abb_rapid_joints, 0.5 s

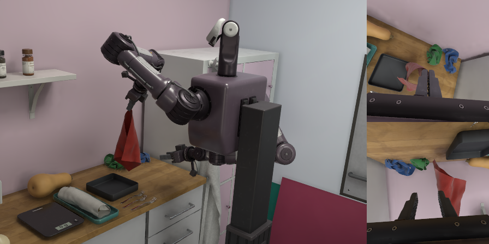R joints -34 14 -49 125 46 -8 -14, 381 -53 1045, 95 7 -31, -8 100 -1, 39. L joints 130 22 -112 111 -64 -3 17, 537 34 1256, 57 -8 -82, 24 -93 26, 2. Torso joints 883. Base. Camera -764 1255 1708, 60 -75 -27, -77 -64 6
T_ROB_R: MoveAbsJ [-33.5,14.2,-48.5,125.2,46.5,-8.0,-13.9], vmax, fine, tool0;
T_ROB_R: g_MoveTo 39.4;
T_ROB_L: MoveAbsJ [129.9,22.5,-112.5,111.0,-64.4,-2.7,17.2], vmax, fine, tool0;
T_ROB_L: g_MoveTo 1.5;
Set_torso [882.6];
Set_base [0.0,0.0,0.0];

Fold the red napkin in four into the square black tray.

T_ROB_R: MoveAbsJ [-36.0,1.0,-54.1,118.3,57.8,3.2,-19.5], vmax, fine, tool0;
T_ROB_L: MoveAbsJ [131.1,12.6,-112.8,107.9,-72.9,-1.9,39.1], vmax, fine, tool0;
T_ROB_L: g_MoveTo 2.7;
Set_base [0.1,-0.2,0.0];
